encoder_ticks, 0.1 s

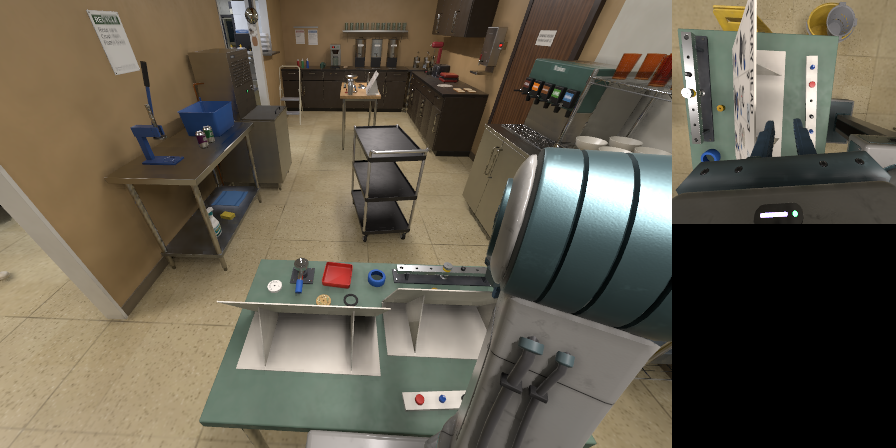R joints -27 8 -57 122 -3 47 54, 396 -208 296, 2 -19 -98, -99 -14 1, 27. Torso joints 610. Base. Camera 10 154 795, 79 4 -61, 5 -100 0
1742,2140,1397,3440,2015,2581,2661,27,610,0,0,2048

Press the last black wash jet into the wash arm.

1696,2135,1360,3510,1970,2547,2815,27,610,0,0,2048
